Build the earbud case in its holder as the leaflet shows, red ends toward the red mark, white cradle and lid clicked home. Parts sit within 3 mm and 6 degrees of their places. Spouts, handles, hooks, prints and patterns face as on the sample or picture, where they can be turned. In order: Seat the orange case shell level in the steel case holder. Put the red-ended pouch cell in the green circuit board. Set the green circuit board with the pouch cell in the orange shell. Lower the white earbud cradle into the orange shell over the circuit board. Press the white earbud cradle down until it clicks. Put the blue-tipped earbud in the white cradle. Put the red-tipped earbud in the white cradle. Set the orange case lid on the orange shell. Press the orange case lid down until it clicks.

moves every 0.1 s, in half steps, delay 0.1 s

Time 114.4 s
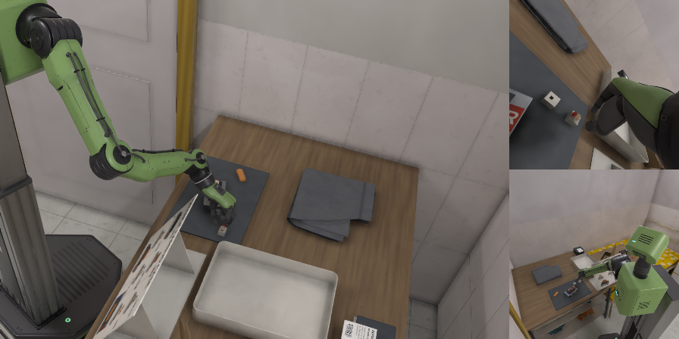C543 R506814526501595469596491473010t515529625i515564626m507544574r490540566e430737504

hold
R500500502
R504506511504498501500
R508514520506496501500
R506524518505498503500
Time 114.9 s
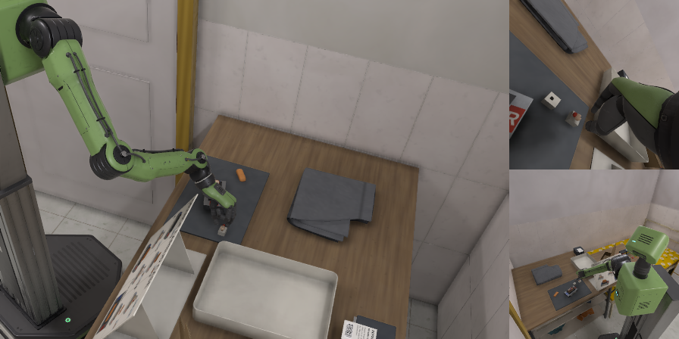C543 R507814527501596471596491474010t515529625i515564626m507544574r490540566e430738506

R503530507505500503500
R500526500503500503500
R498520500
R500510500
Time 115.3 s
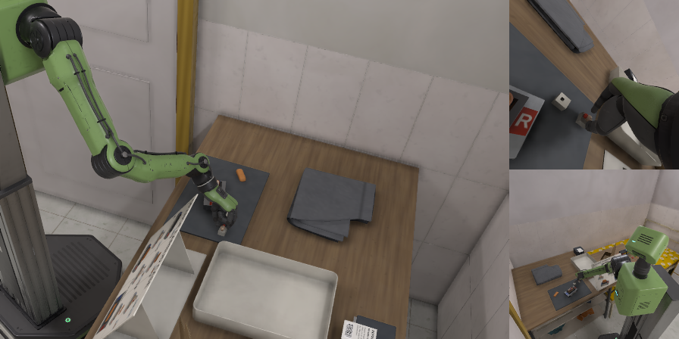C543 R507820529498596473596494474010t515529625i515564626m507544574r490540566e430741509

R500502500500500500500
R500500500
Rt500505500i500494500
Rt500506500i500493500
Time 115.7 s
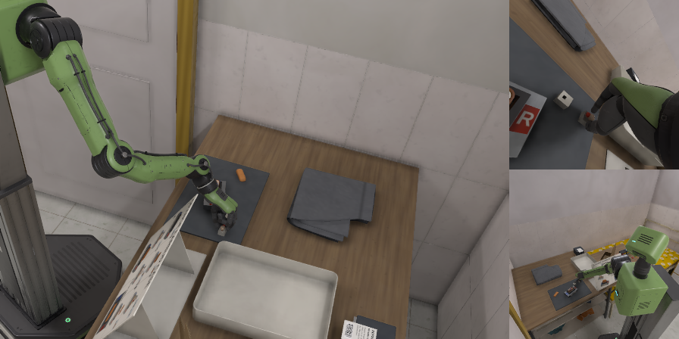C543 R507821529498596474596495474008t515530625i515563626m507544574r490540566e430742509

Rt500506500i501492500
Rt500506500i501492500
Rt500502499i501495499
Rt501505498i501494497m500500499r500500499
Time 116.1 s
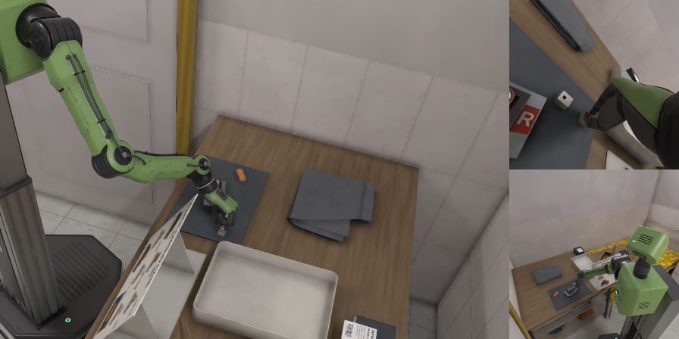C543 R507821529498596474596495474001t515535625i516557627m507544574r490540566e430742509

Rm500500497r500500497
Rt501506498i501495498
Rt500505499m500500497r500500497
hold
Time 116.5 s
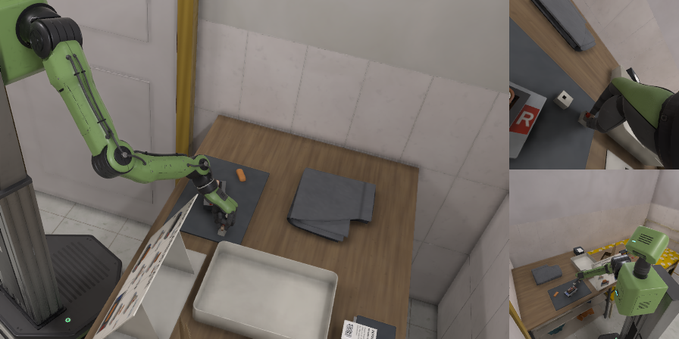C543 R507821529498596474596495474001t515535624i516557626m507544571r490540563e430742509

hold
R499478504496498499500m500500498r500501499
R497456512492496498500
R491442531495494497500
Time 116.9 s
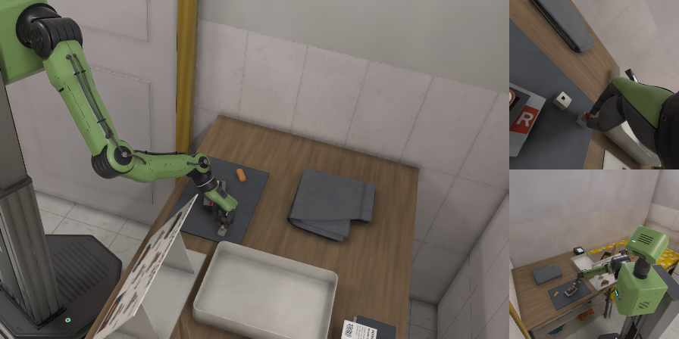C543 R507816530499596471597493476001t515534625i516557626m507544569r490541561e430740508

R485438552497490497500
R480438571498488500500
R478444581502486500500
R478450581504484501500
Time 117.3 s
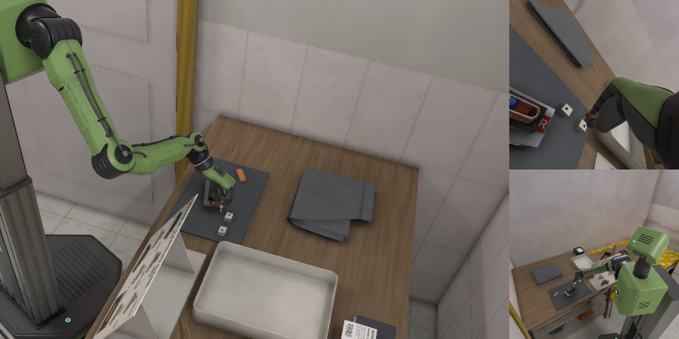C543 R504803543503595470598492484001t515534625i516557626m507544568r490541561e431739506

R479452579503482503500
R481456570502484502500t501505499
R485462560504486501500
R487470548504490501500
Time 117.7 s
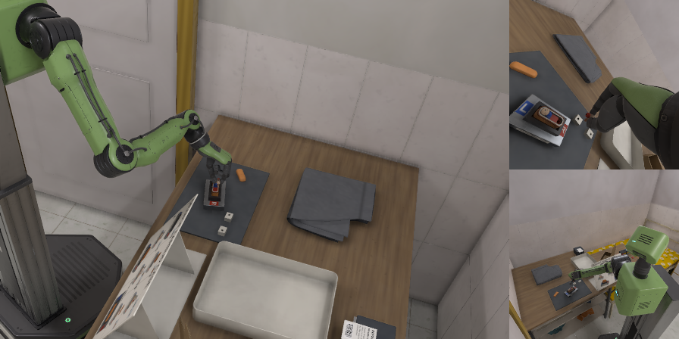C543 R500794558505596473600493496001t515534625i516557626m507544568r490541561e431741510

R490476539502492500500
R493488521
R496496507500498500500
R500500502
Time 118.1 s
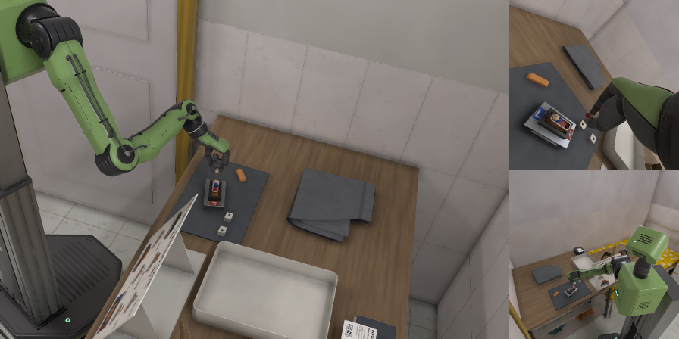C543 R498790563506596474600494500001t515535625i516557626m507544568r490541561e431742512

hold
R500502500t502505498i500496499
R500510500500500500500e500510500
R500526500e500526500
R500542502e498540502
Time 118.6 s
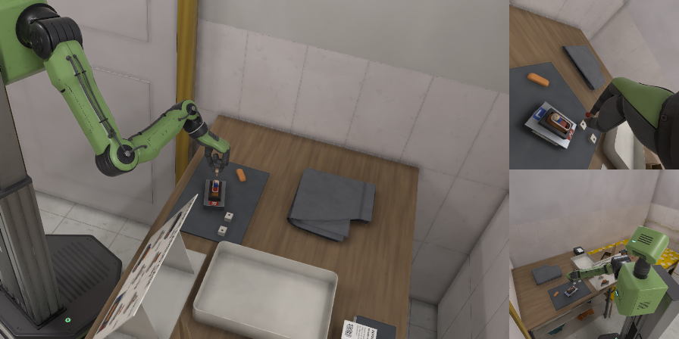C543 R499792563506596474600494500000t516535624i516557626m507544568r490541561e431745512

R500550502e498546502
R500552502e498548502
R500544502e500546500
R498530502e502538498
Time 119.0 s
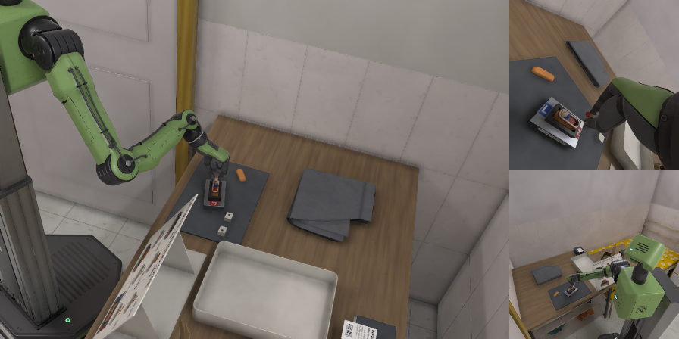C543 R499803563506596474600494500000t516535624i516557626m507544568r490541561e431755512

R500514500
hold
Rt499505499i501494498
R498500500
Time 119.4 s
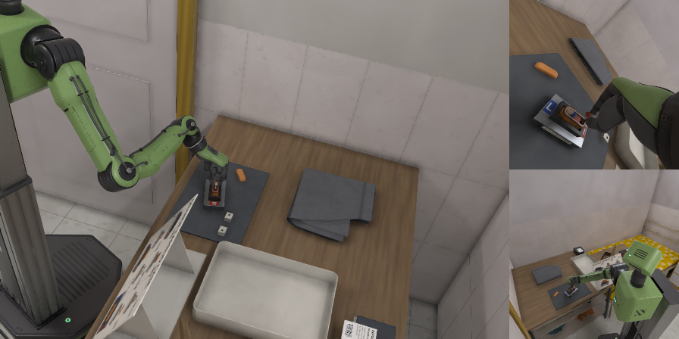C543 R499805563506596474600494500000t516535624i516557626m507544568r490541561e431757512

hold
hold
R500500502498496500500
R498500502498492500500
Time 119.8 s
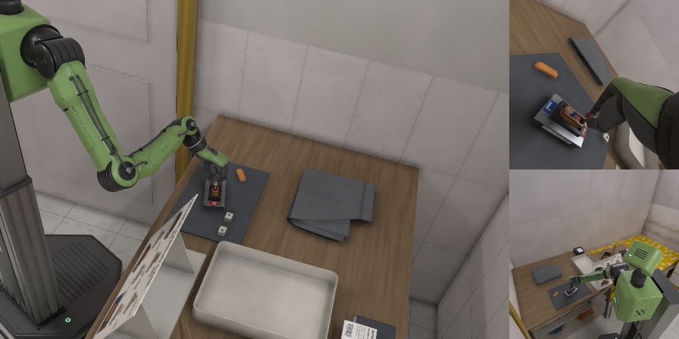C543 R498806563506596474600494500001t515535624i516557626m507544568r490541561e431757512

R498500502498492500500
R498500500498494500500
R500500500498496502500
R500500500
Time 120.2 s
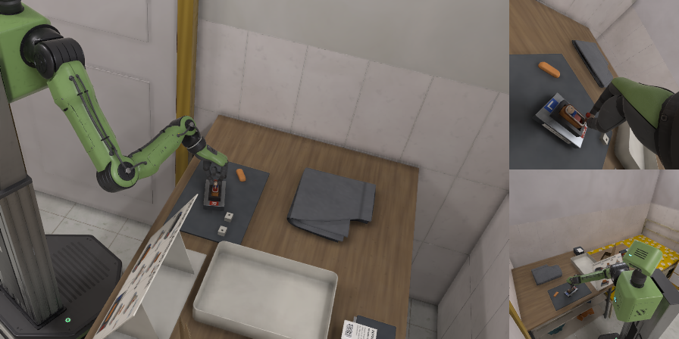C543 R498805563508596473600494505001t515535625i516557626m507544568r490541561e431757511

R500500500500500500500
hold
hold
R500510500e500510500
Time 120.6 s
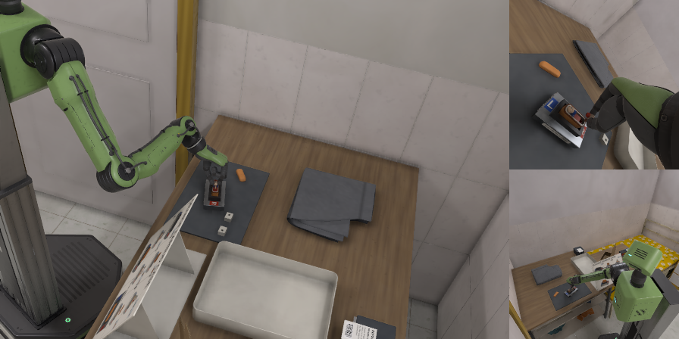C543 R498805563508596472600494506001t515535625i516557626m507544568r490541561e431757511

R500524500e500524500
R498532502e500534500
R500526502e500528500
hold
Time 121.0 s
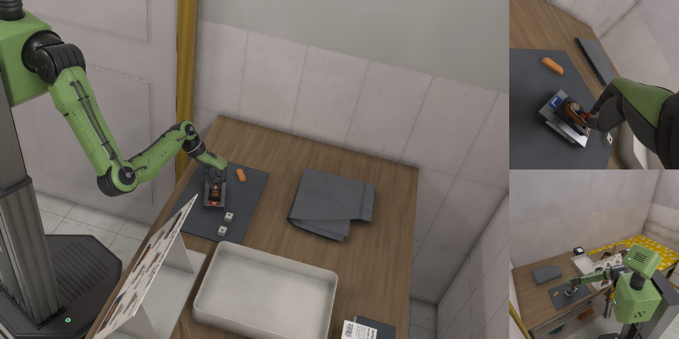C543 R498811563508596472600494506001t515535625i516557626m507544568r490541561e431763511

hold
Rt501505499i500496499
Rt500502499i500498499
Rt500499500i500500499
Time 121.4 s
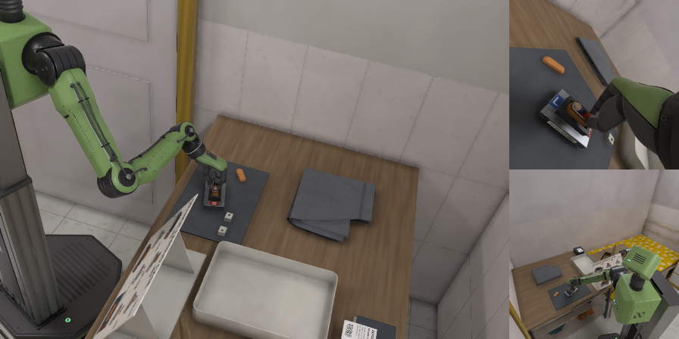C543 R498811564508596472600494506001t515535625i516557626m507544568r490541561e431763511

Rt500498500i500501500
Rt500497500i500503500
R498500500t500496500i499504500
Ri499506500m500500502r500500502
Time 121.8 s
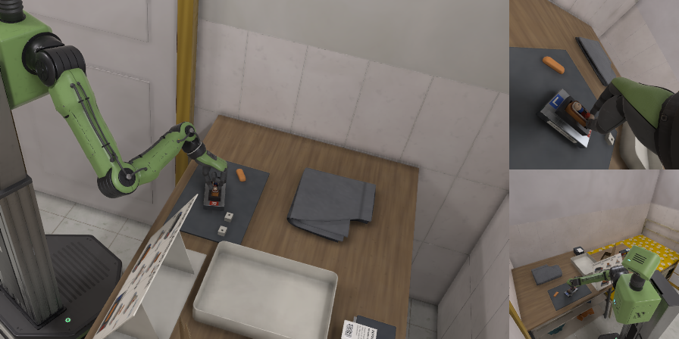C543 R498811564508596472600494506005t515531625i516559625m507544568r490541561e431763511

Rr500499503
Rm500500502r500499504
Ri500501500m499500502
Rm499500502
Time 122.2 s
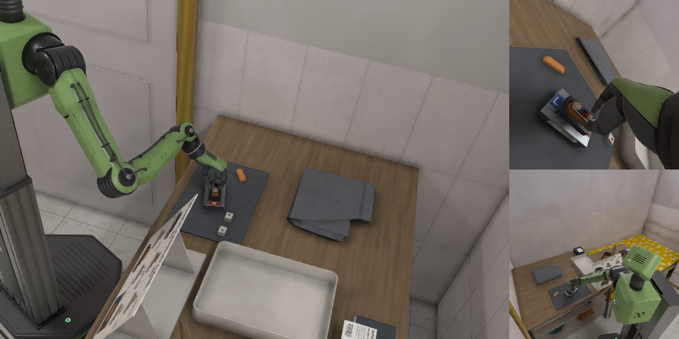C543 R498811563508596472600494506009t515529625i515564626m507544570r490540565e431763511

R502488502498498500500m500500502r500500501
R503468507492496498500m500500502
R517464526497492497500t500493500i500507500m500500502
R536480551504490499500
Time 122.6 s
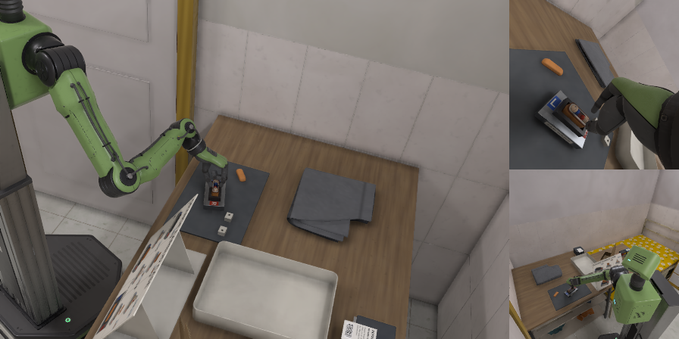C543 R500806566510595470599493509012t515528625i515566626m506544573r490540566e433762513

R551500568508488502500
R557512578510484502500
R556516580508482502500
R555518577508482502500
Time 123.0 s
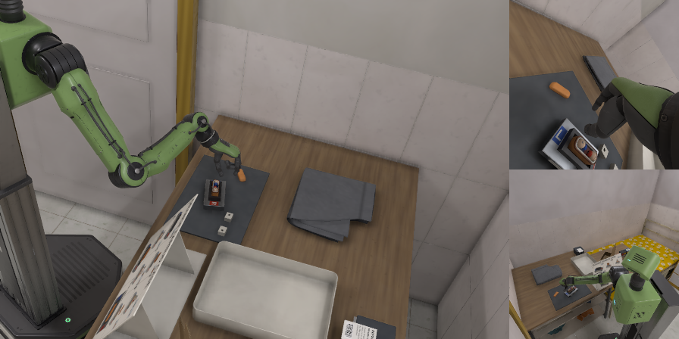C543 R511808582511597477598494519020t515523625i515571626m506544574r490540566e436768530

R549520568508484500500
R541524558508486500500
R528530539504490501500
R516536520502494502500
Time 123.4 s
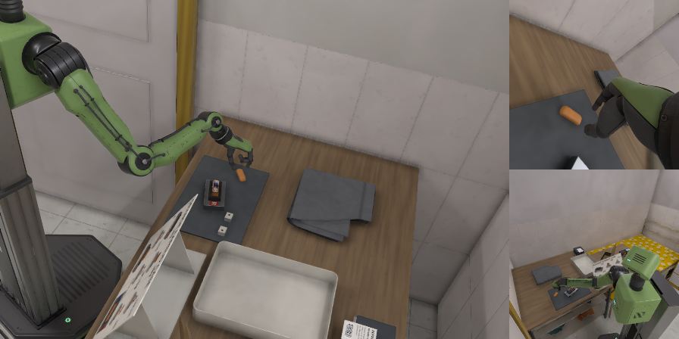C543 R520813594512598482596494529020t515522625i515571626m506544574r490540566e438769543

R505528505500496502500
R500514500
R500502500
hold
